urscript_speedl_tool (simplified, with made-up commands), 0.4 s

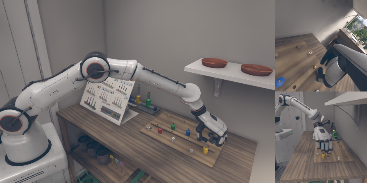R 362 583 672, -1 100 1, 96 1 -29, 4, tips 24 48 155, 25 85 157, 9 62 106, -14 57 93, -31 56 84. Base. Camera 639, 1 41 91, 100 -2 0

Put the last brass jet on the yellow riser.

speedl(in_tool([0.000, 0.005, 0.004, 0.00, 0.00, 0.00]), a=5)
rq_move(247)
set_thumb([0.000, 0.000, 0.000])
set_index([0.000, 0.000, 0.000])
set_middle([0.000, 0.000, 0.000])
set_ring([0.000, 0.000, 0.000])
set_little([0.000, 0.000, 0.000])
set_base([0.000, 0.000, 0.000])
